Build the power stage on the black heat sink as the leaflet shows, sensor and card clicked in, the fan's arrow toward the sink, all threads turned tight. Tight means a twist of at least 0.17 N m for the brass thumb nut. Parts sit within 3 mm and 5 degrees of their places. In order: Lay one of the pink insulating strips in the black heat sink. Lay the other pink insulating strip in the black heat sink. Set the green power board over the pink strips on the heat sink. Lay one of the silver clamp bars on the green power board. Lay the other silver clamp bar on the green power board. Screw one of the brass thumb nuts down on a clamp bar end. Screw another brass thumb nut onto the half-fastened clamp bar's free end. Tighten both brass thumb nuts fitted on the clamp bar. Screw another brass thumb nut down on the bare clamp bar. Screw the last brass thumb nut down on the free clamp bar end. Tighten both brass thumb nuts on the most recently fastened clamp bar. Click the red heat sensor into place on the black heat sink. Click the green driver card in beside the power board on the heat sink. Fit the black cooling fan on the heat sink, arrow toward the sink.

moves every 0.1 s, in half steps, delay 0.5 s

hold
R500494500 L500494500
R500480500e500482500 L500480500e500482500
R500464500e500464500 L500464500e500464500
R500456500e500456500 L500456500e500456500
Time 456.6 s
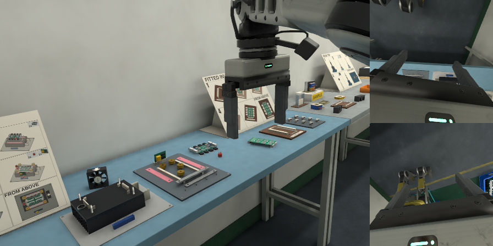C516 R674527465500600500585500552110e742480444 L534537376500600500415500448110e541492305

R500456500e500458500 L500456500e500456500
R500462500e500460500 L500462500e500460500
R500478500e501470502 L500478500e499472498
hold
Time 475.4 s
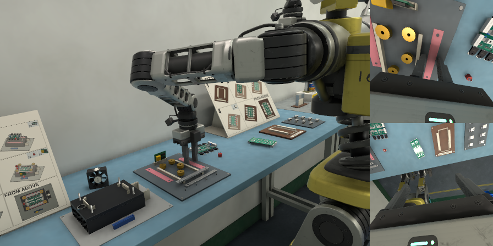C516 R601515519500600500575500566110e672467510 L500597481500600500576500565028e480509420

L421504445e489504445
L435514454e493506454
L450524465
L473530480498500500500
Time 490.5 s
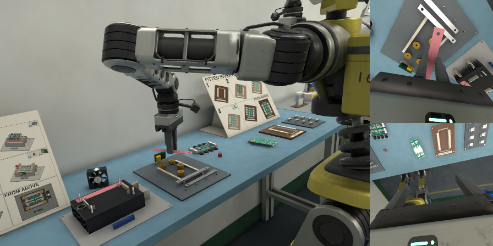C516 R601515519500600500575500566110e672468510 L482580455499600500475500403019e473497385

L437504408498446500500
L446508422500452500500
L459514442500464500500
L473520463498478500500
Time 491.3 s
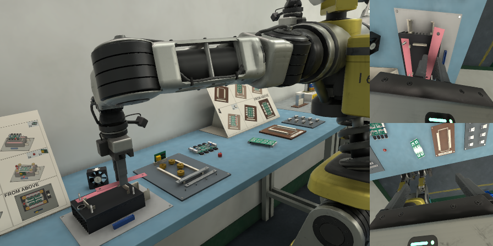C516 R601515519500600500575500566110e672468510 L453581413500600500559500419019e483506350

hold
L500502502
L500506502
L500510502
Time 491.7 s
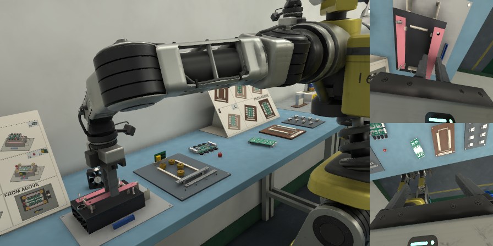C516 R601515519500600500575500566110e672468510 L450584409500600499565500424019e483506350

L500514500
L500518500
L500520500
L500518500
L500514500
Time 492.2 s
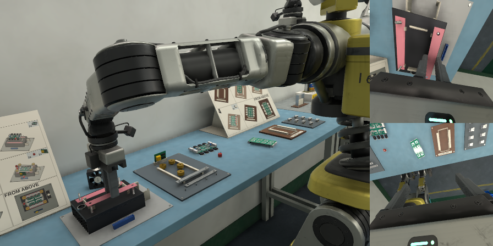C516 R601515519500600500575500566110e672468510 L450586409500600499565499424019e483506350

L500508500
L500504500
L500502500
hold
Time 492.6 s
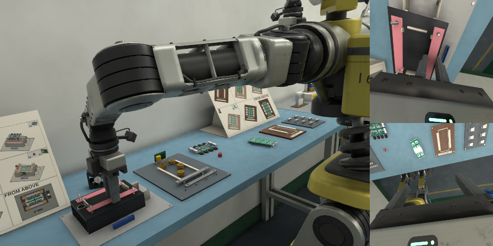C516 R601515519500600500575500566110e672467510 L450590409500600499565500424019e482506351

hold
L500500500502500500510
L500500500502500500509
L500500500500500500500
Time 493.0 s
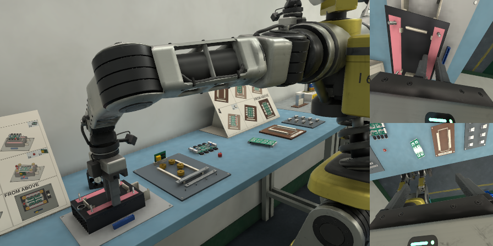C516 R601515519500600500575500566110e672468510 L450591409500600499565500424019e482507352

hold
L500498500
L500480500
L500466500
L500474500
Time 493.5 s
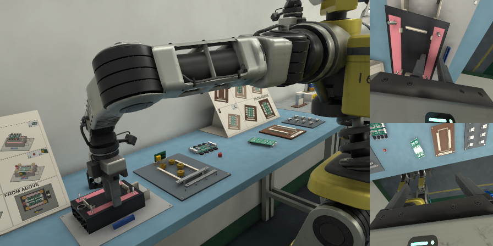C516 R601515519500600500575500566110e672468510 L450591409500600500565500424028e482507352

hold
L500500500
hold
L502498501500500500540
L506482509500500500540
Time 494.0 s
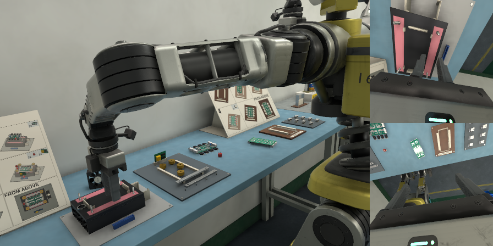C516 R601515519500600500575500566110e672468510 L450586409500600500565500424028e483506350

L511466522500500500540
L529468553500502500540
L548478581500502500535
L556488598500502500500
L560496603500502500500
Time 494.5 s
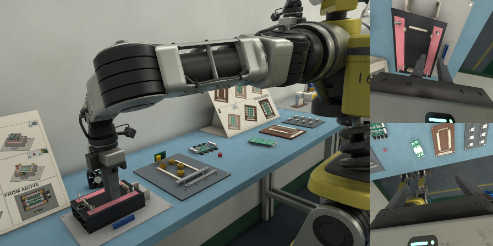C516 R601515519500600500575500566110e672468510 L450586409500600500565500424036e483506350

L562500604500502500500e470484589
L562500604500504500500e475484601
L560500605e482490605
L560500605502502500500e490494605
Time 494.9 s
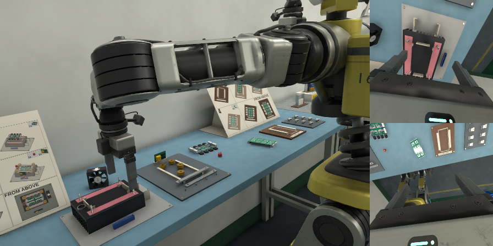C516 R601515519500600500575500566110e672467510 L458579423500600500564500423110e479504359

L560500605502502500500e498496605
L562500602500504500500e507498605
L562500604e516504609
L560500605502502500500e526504609
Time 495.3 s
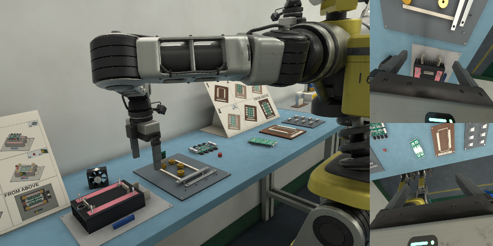C516 R601515519500600500575500566110e672467510 L470579443499600499563500422110e474502375

L560500605502504500500
L560498603
L562498604502502500500
L560504603500504500500
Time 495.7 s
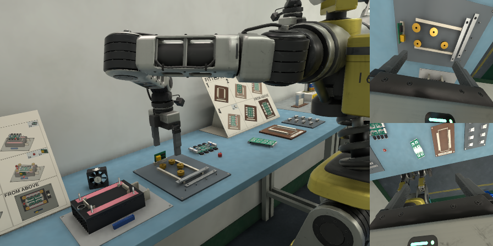C516 R601515519500600500575500566110e672467510 L485579469499600499561500421110e475501405

L556514598e569520592
L552526588502502500500
L539542567502502501500
L523552544
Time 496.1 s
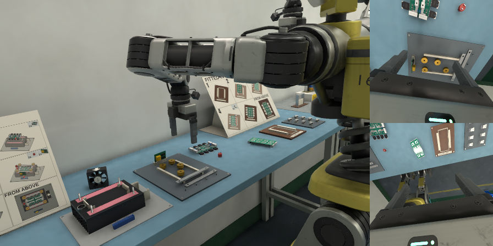C516 R601515519500600500575500566110e672468510 L497579489500600499560500420110e481503423

L510548524
L502540510
L499524502
hold
